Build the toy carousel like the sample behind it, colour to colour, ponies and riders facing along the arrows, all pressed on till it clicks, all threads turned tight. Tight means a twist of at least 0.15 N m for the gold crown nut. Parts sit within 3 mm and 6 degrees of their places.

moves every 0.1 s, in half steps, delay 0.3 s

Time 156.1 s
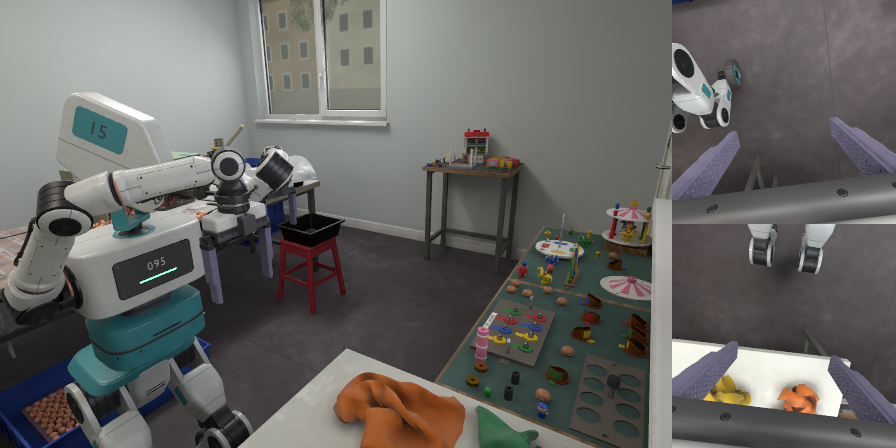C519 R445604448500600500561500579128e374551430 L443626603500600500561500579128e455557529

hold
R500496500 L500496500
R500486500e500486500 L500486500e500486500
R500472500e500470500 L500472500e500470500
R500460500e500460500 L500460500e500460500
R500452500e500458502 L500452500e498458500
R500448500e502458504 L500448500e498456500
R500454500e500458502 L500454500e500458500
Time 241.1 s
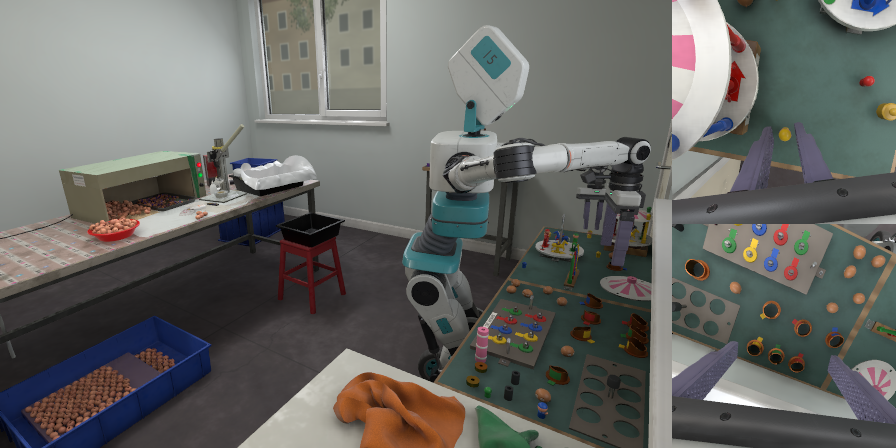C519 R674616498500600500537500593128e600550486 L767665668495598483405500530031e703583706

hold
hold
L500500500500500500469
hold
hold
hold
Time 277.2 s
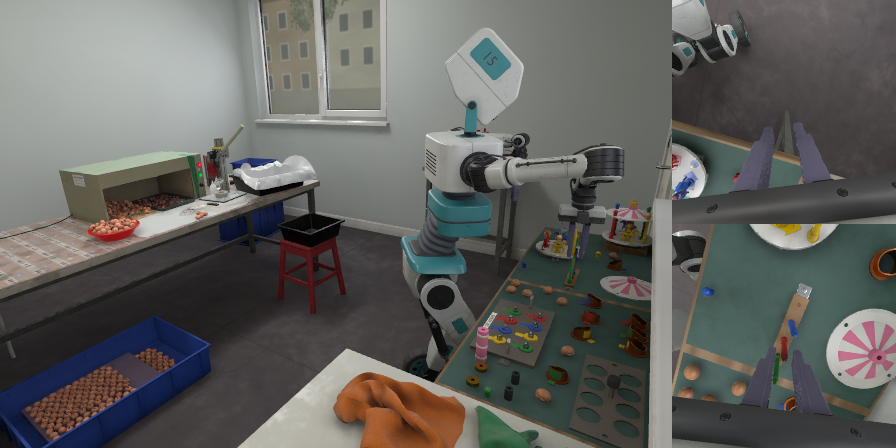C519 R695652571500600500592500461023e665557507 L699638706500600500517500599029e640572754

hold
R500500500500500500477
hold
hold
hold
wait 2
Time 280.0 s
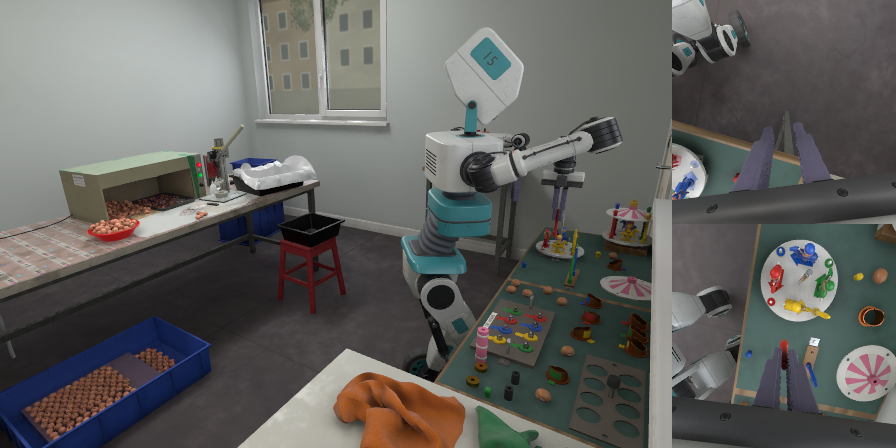C519 R695630609499600499584500446008e679544538 L699638706500600500517500599029e640572754

R501554527
R501542510502502499500
R501522502
hold
R500500500
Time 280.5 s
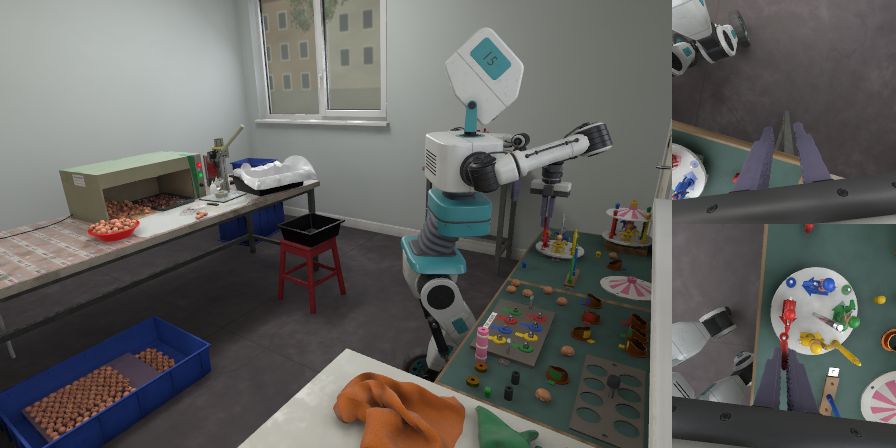C519 R695643625500600499579500439008e685550556 L699638706500600500517500599029e640572754

hold
hold
R500502500
R500506500
R500512500499500498500
R500516500
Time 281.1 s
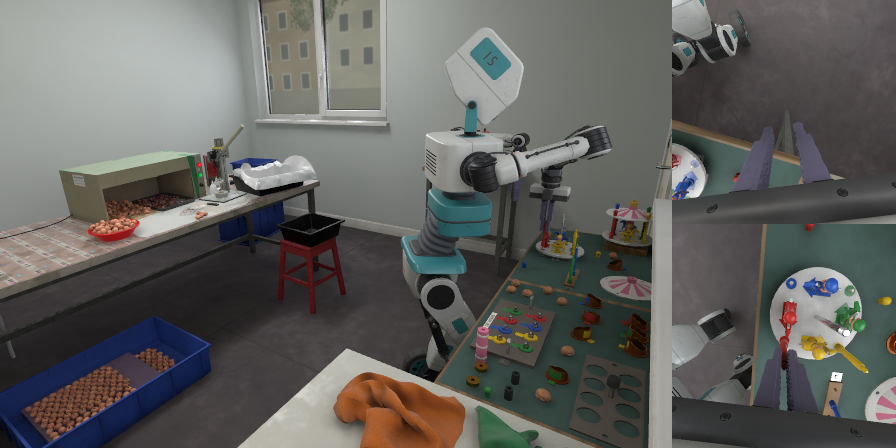C519 R695646625500600500579500439008e686552556 L699638706500600500517500599029e640572754

R500512500
hold
R499500498
hold
R500502500
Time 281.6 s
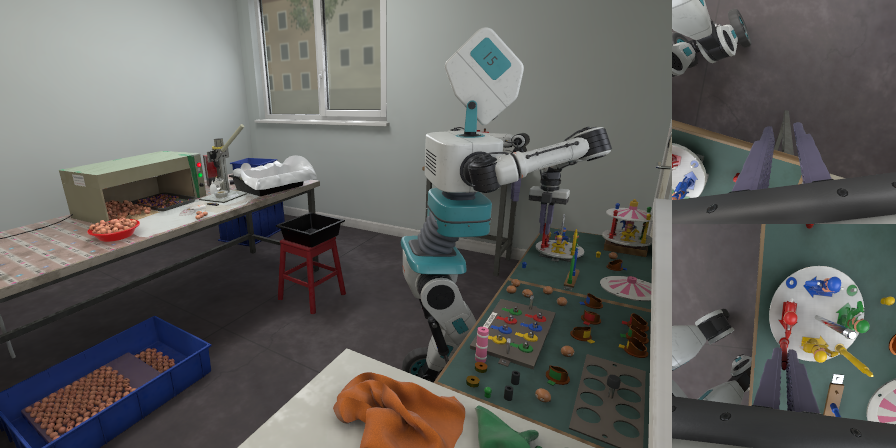C519 R696649625501600500579499439008e686553557 L699638706500600500517500599029e640572754

R500510500
R500520500
R500526500
R500532500
R499534498
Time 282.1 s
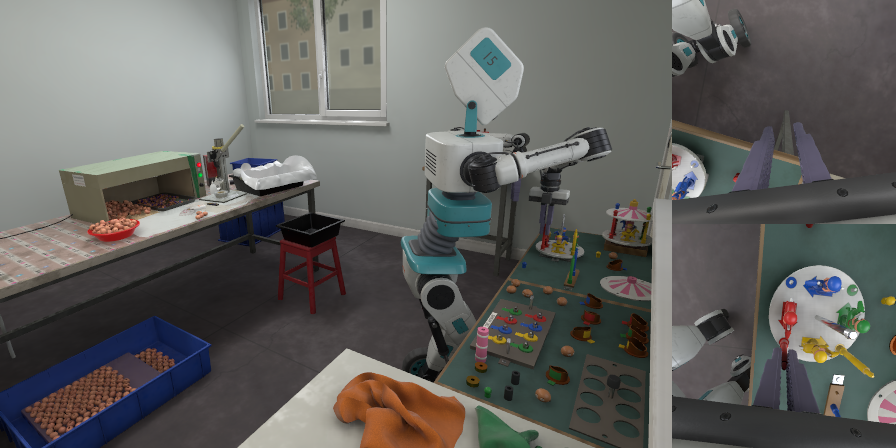C519 R695650625501600500579499439008e686553557 L699638706500600500517500599029e640572754

hold
hold
hold
R499516496
R499506496
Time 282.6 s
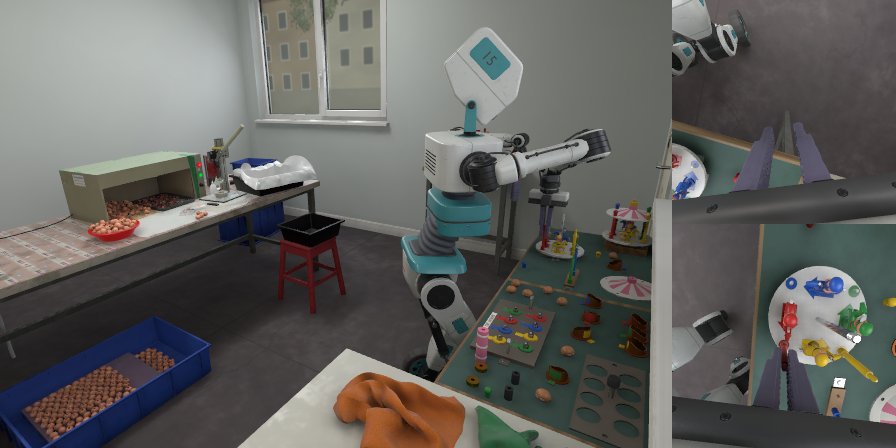C519 R696651626501600500579499439008e686554557 L698638706500600500517500599029e640572754

R499496496
R497490497
R499490498
hold
hold
hold
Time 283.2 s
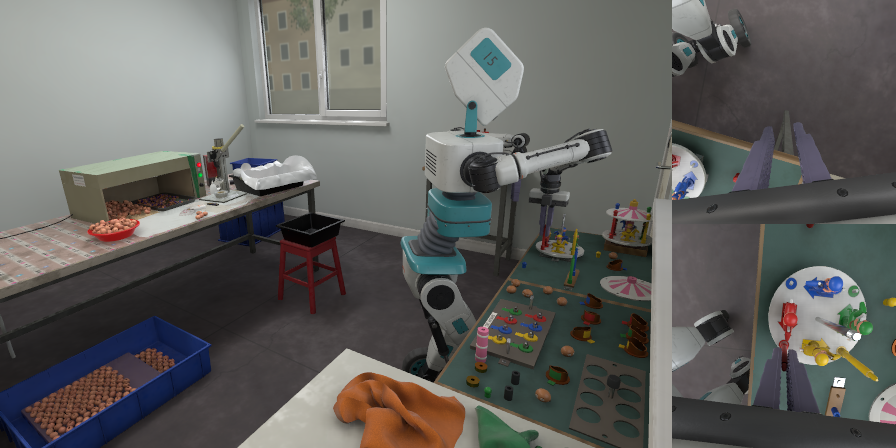C519 R696651625501600501579500439008e686554556 L699638706500600500517500599029e640572754

R498502499498500501515
R498508499
hold
hold
R500498500
R500492500
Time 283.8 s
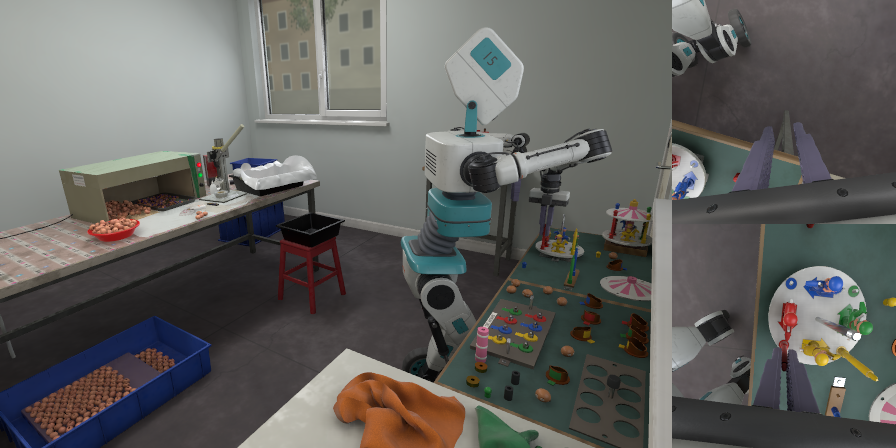C519 R696651626501600501579500439008e686554556 L699638706500600500517500599029e640572754

R500476500
R501456498
R502432493500504500500
R502414485500514500500e480450474
R506420457500536500500e474446451
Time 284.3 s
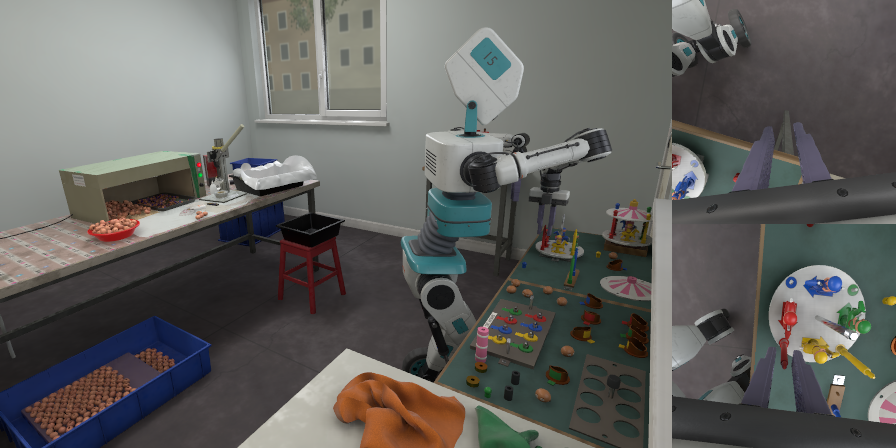C519 R695649625500600500579500439023e686553556 L699638706500600500517500599029e640572754

R508442427500558500500
R513476405501574502500
R512504397501582502500
R514518396499584502500
R514522396498584501500
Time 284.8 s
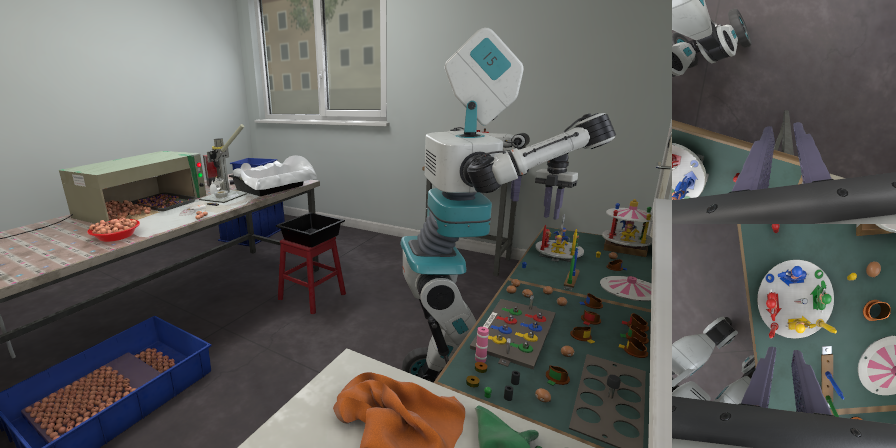C519 R697630616501600500561499421023e680541545 L699638706500600500517501599029e640572754

R513528401498580501500e464500433
R512530411498572501500
R507532438498552501500
R505532465500528500500
R502520485500512500500
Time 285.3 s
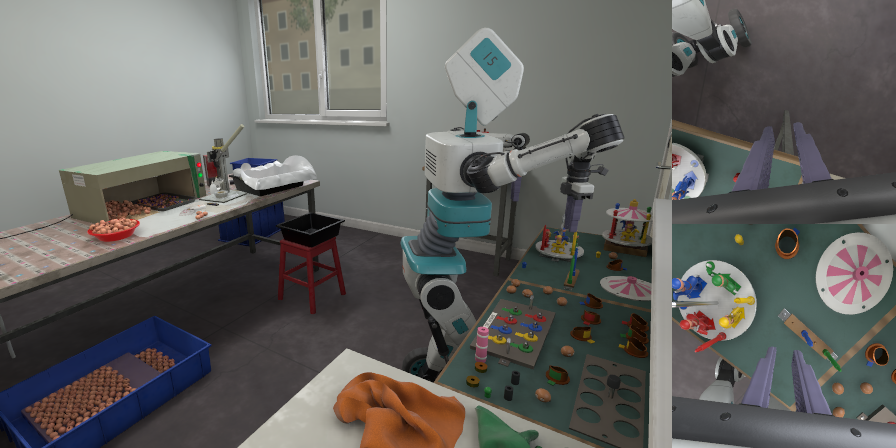C519 R700634588500600500487500401023e671541523 L699638706500600500517501599029e640572754

hold
hold
R501500502
hold
hold
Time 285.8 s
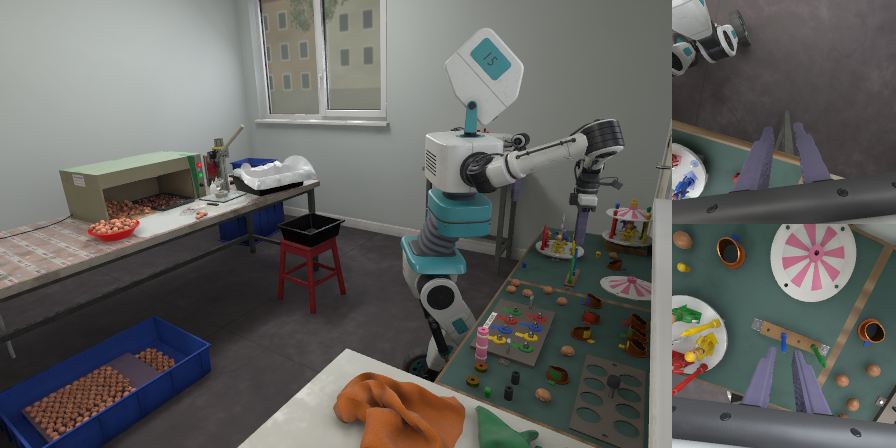C519 R701640578500600501461500408023e668543517 L699638706500600500517500599029e640572754

R500506500500512500500
R500514500500524500500e506510500
R500526500500532500500e509524495
R500538500500536500500e513526501
R498548501500524500500e514524506
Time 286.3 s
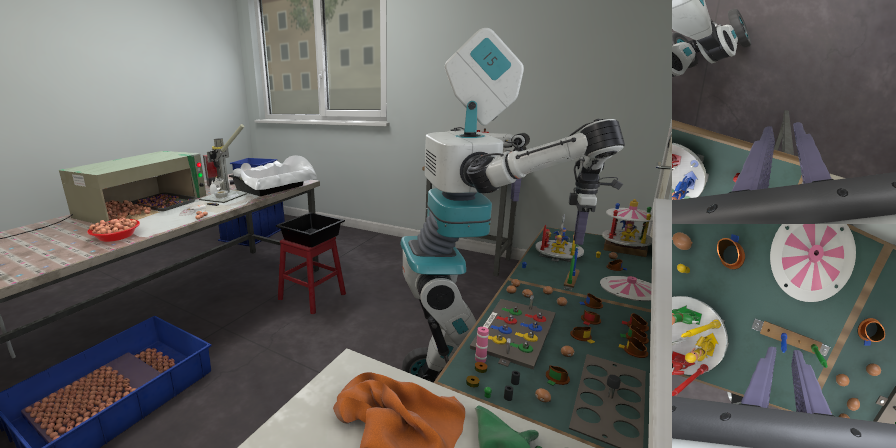C519 R701640579500600500458500409023e668543518 L699638706500600500517500599029e640572754

R498550501e516532504
R500544500e512538497
R502534499e510534499
R500518500e503516497
R500504500499500498500e500502500
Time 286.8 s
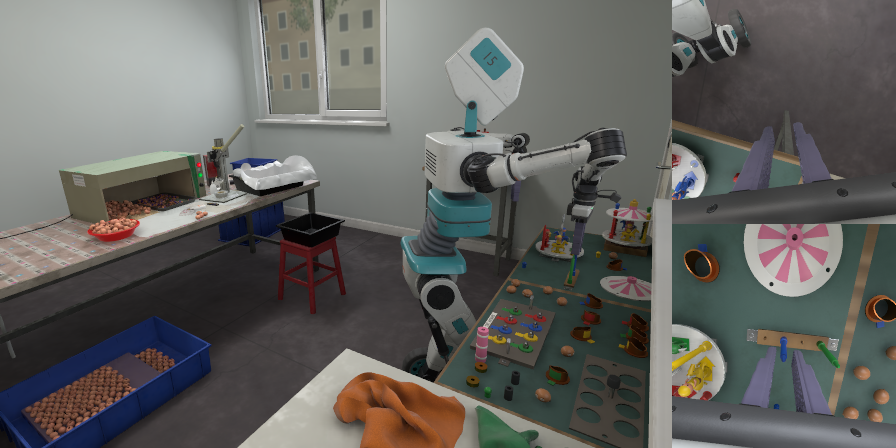C519 R700651579500600500439500421023e672550518 L699638706500600500517500599029e640572754

R500500500
L500500500
R500500500500500500477
hold
hold
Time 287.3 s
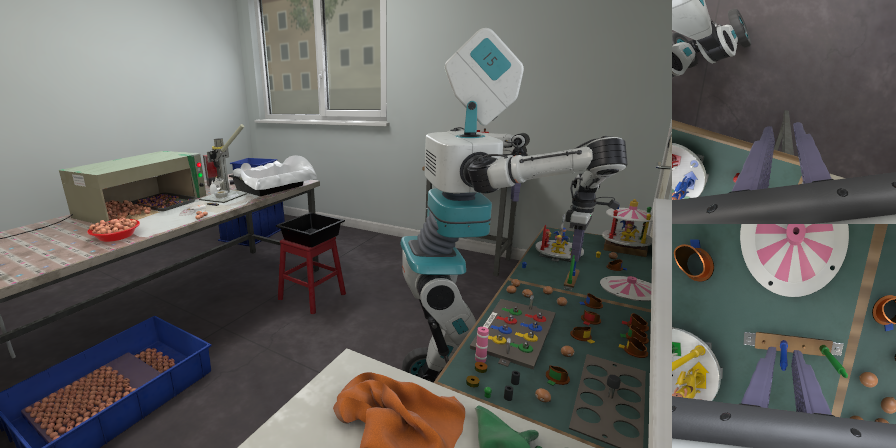C519 R701656579500600500439500421023e673554518 L699638706500600500517500599029e640573754

hold
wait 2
R500498500
R500492500
R500484500
R500476500
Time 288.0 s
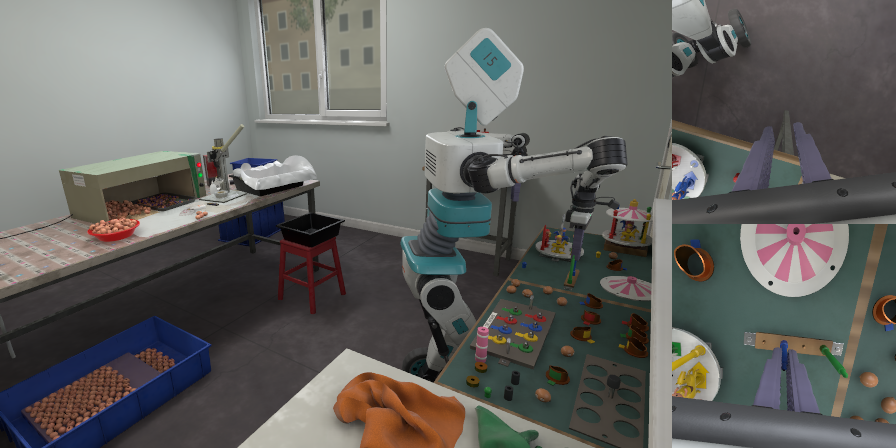C519 R701656579500600500439500421008e673554518 L699638706500600500517500599029e640573754

R501468502
R499462504
R501454510
R504438530
R508426552
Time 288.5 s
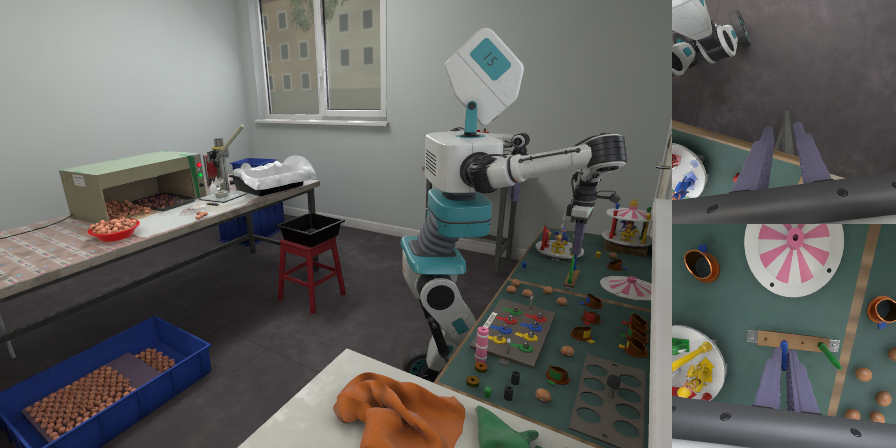C519 R701649579501600500439500421008e671552517 L699638706500600500517500599029e640573754

R511428574
R511440590
R513448598e528472585
R514452600e523474589
R514452600
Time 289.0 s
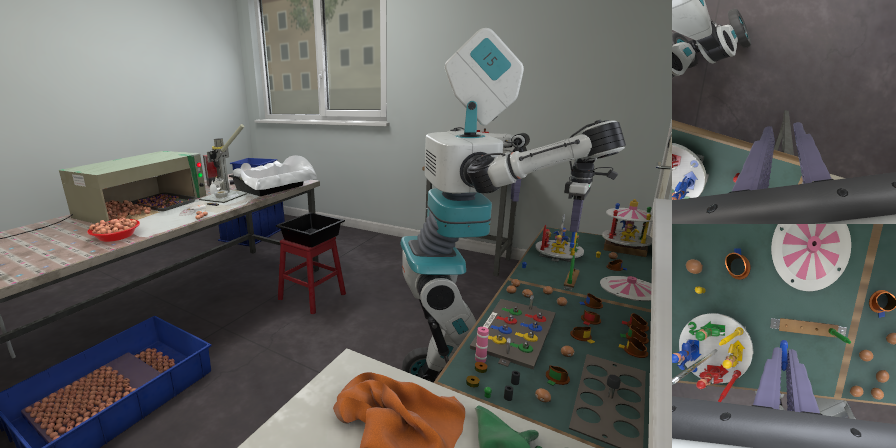C519 R703632592500600500439500421008e673545524 L699638706500600500517500599029e640573754

R514452600
R514452600
R514456600
R514464600
R513478596
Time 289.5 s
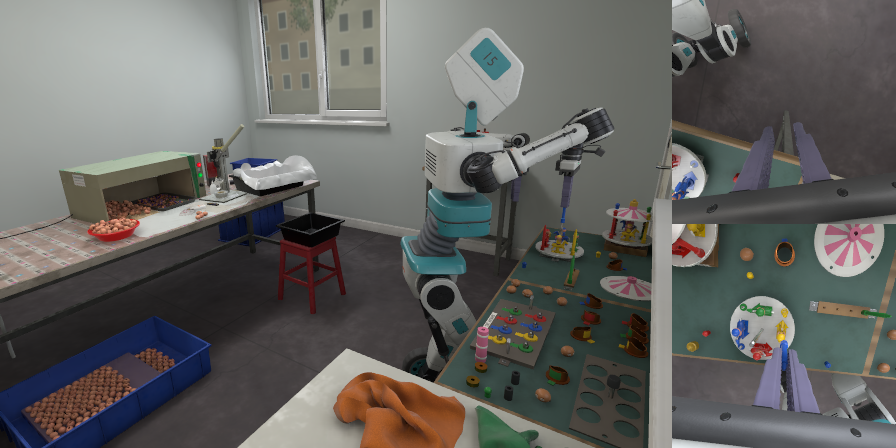C519 R707618619500600499439499421008e679539548 L699638706500600500517500599029e640573754

R512512578
R509544556502500499500
R507564531
R504572513
R501574502
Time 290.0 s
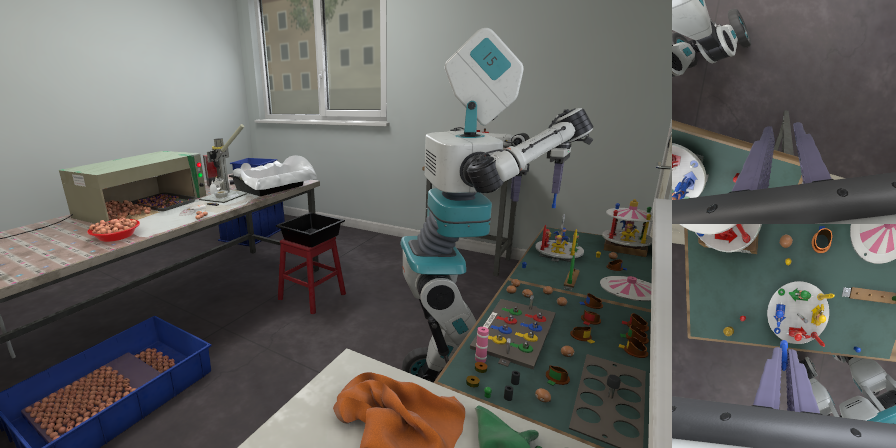C519 R710615644500600499439499421008e680541574 L698638706500600500517500599029e640572754

R500572500
R502570499
R500568500
R500560500
R500546500
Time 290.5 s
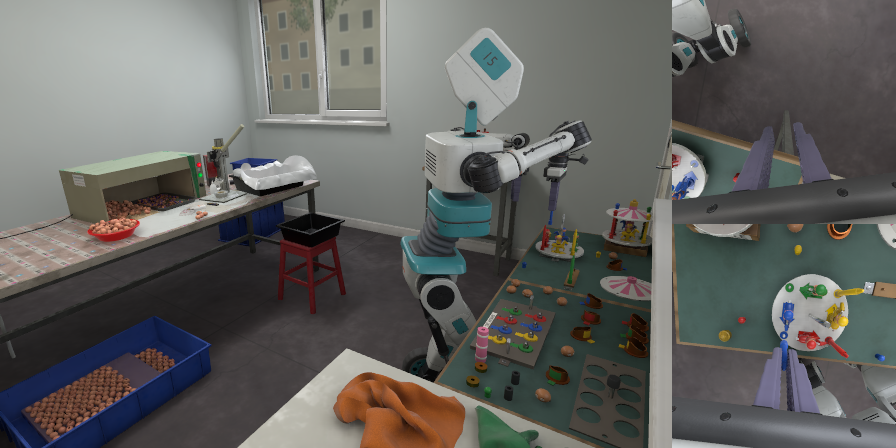C519 R711634646500600500439500421008e683550578 L699638706500600500517500599029e640572754

R499524498
hold
R500500500
hold
hold
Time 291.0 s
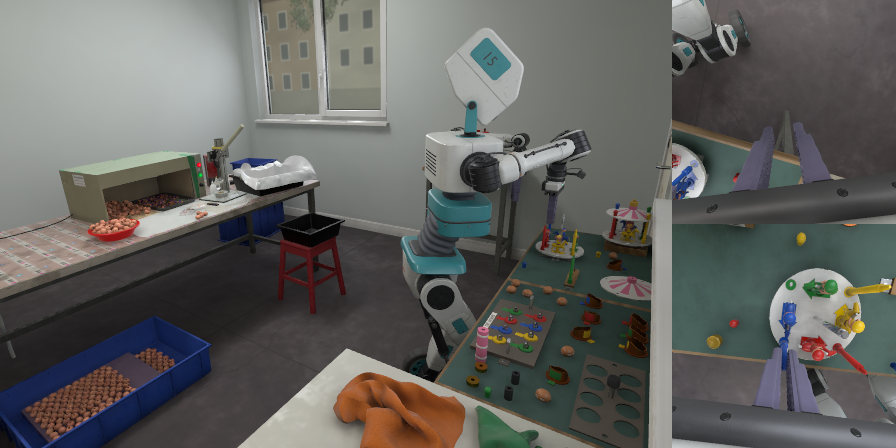C519 R711646646500600500439500421008e685557579 L699638706500600500517500599029e640572754

R500502500
R499504502
R501506502
R500506500
R500510500
R500512500
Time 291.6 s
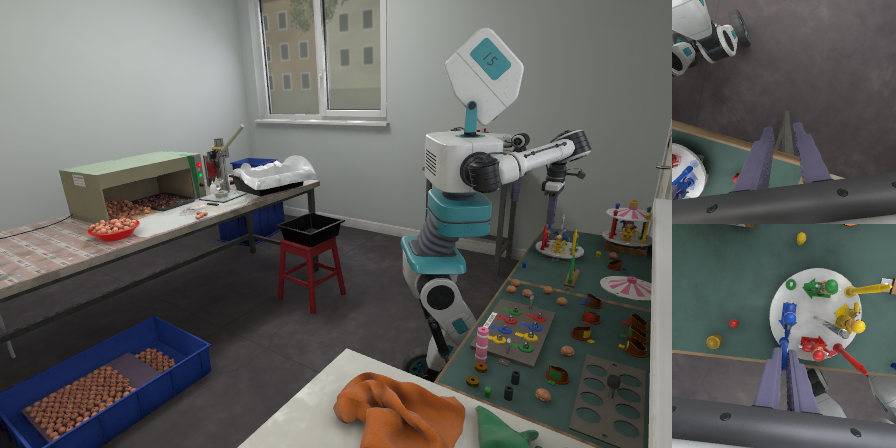C519 R711647647500600500439500421008e685557580 L699638706500600500517500599029e640573754

R500510500
hold
hold
hold
R500510500
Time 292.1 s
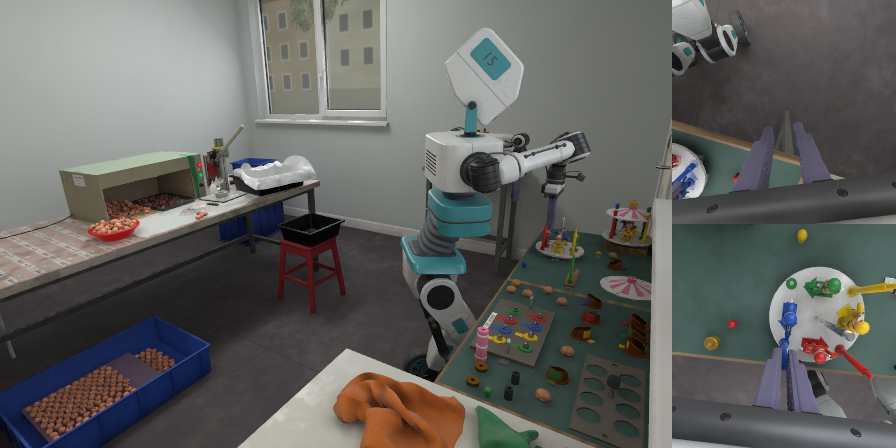C519 R711649647500600500439500421008e685559580 L699638706500600500517500599029e640572754

R500520500
R500526500
R500532500
R500534500
hold
hold
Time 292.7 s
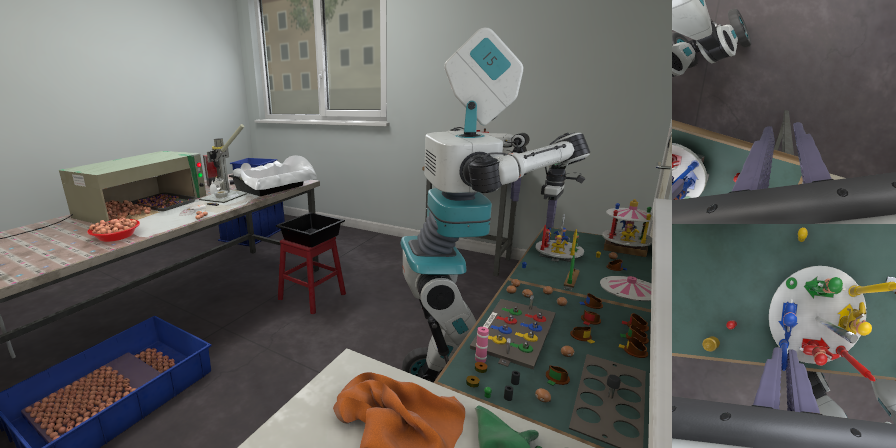C519 R711650647500600500439500421008e685560580 L698638706500600500517500599029e640572754

hold
R499516498
R499506498
R500498500
R500490500
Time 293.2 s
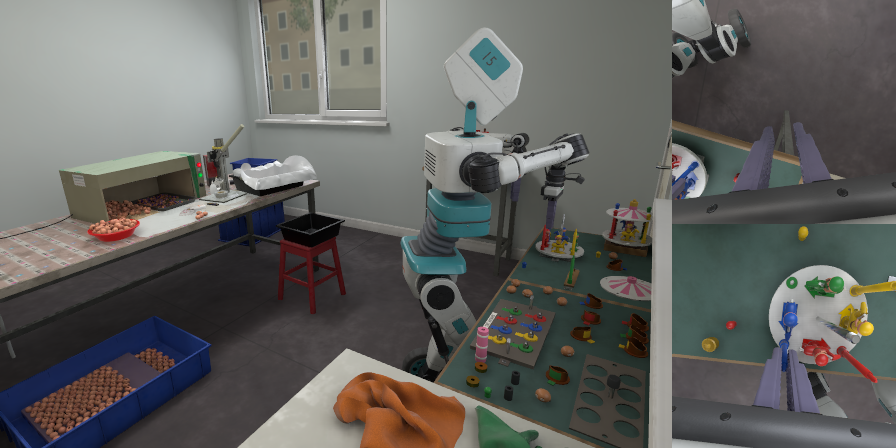C519 R711651647500600500439500421008e685560581 L698638706500600500517500599029e640573754

hold
hold
hold
R500504500498500499515
R500508500
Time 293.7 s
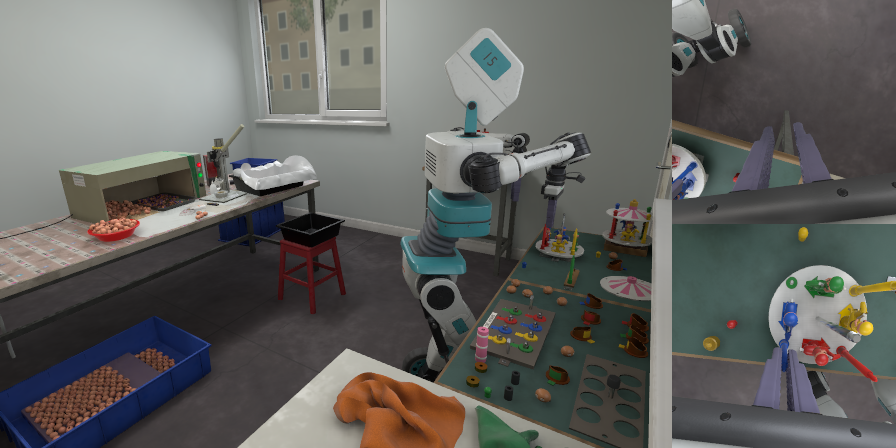C519 R711650647500600501439500421008e685559580 L699638706500600500517500599029e640573754

R500506500
R500502500500500500500
R499498498
R499492498
R500476500
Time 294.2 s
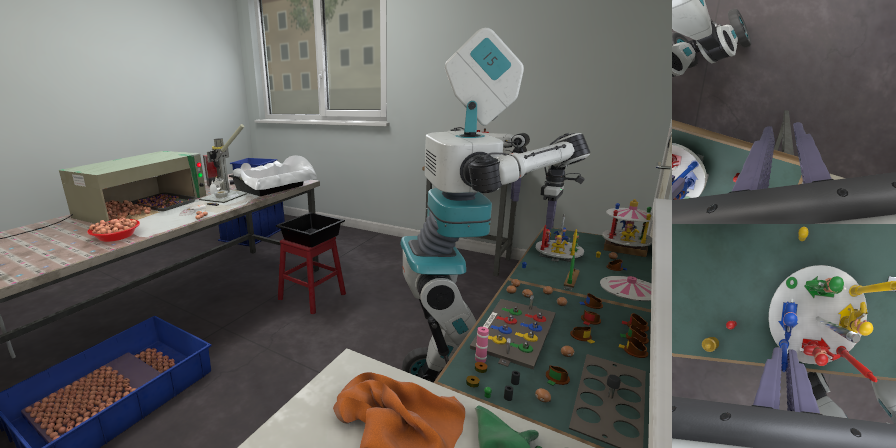C519 R711651647500600500439500421018e685560580 L699638706500600500517500599029e640572754

R500458500
R498432494500502500500
R497412482500504500500
R492416457500512500500e491436453
R484436428500520500500
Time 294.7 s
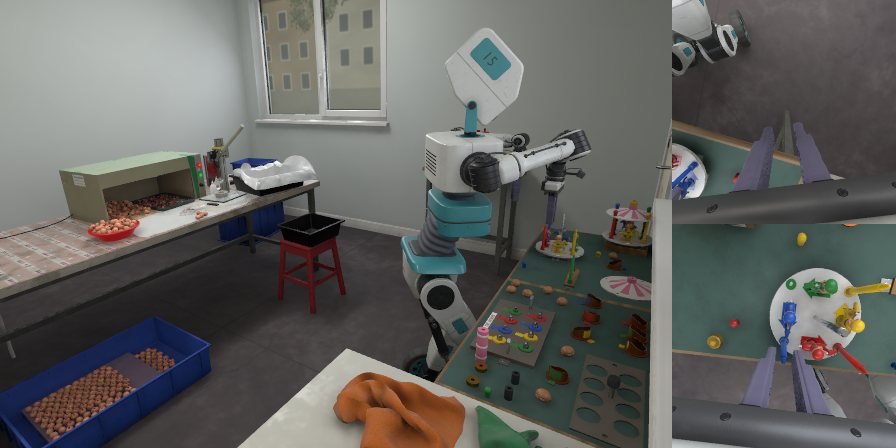C519 R711644647501600500439500421023e685557580 L699638706500600500517500599029e640572754

R478466407499526502500
R474494395499528502500
R475510391499530502500
R475514391501530502500
R473514391500530500500
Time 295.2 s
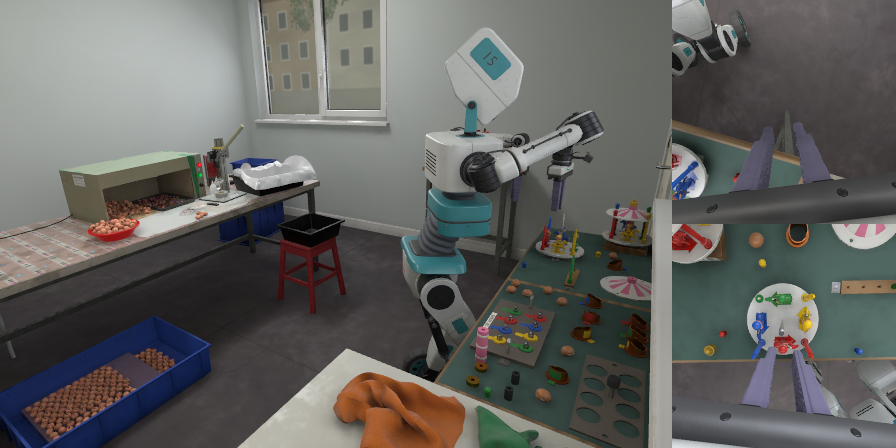C519 R707628629501600500427501432023e682542564 L698638706500600500517501599029e640572754

R473512391498528501500
R474512393499528502500
R476512393499530502500
R478512392498530501500
R476514393498528501500e443506416
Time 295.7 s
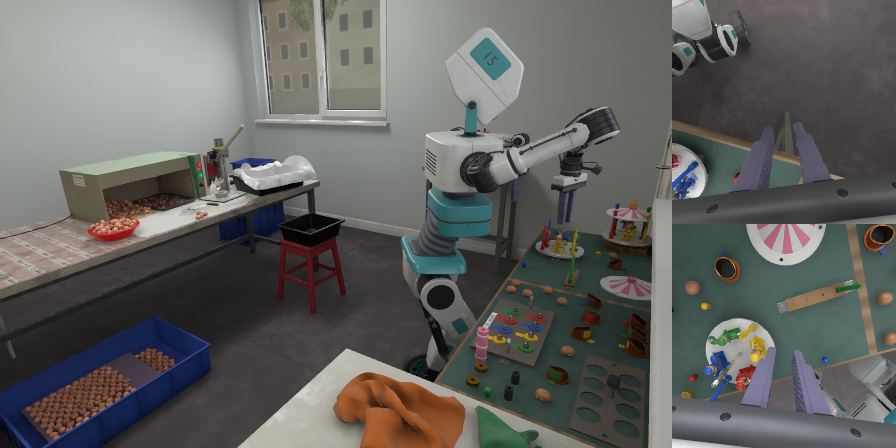C519 R699631600501600500411501455023e675537536 L699638706500600499517501599029e640572754

R475520399499526502500e445524416
R478524408499524502500e451554416
R485528433498518501500e466558437
R493530460498510501500e482538468
R498518484498504501500e498518492
